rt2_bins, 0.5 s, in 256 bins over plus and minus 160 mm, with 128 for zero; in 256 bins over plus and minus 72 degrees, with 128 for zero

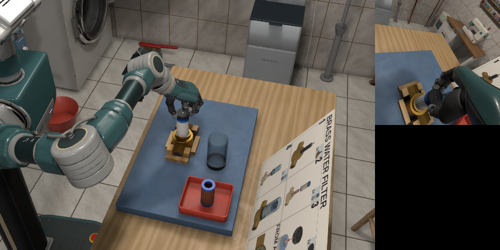R 489 92 166, 0 0 -100, 86 51 0, 30, tips 14 24 124, 24 69 125, 6 69 125, -10 40 61, -21 40 55. Camera 628 -849 1061, -9 70 -70, 99 15 1

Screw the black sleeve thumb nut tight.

0 128 128 127 129 128 24 217 129 134 126 128 125 128 128 125 127 128 129 126 128 129 126
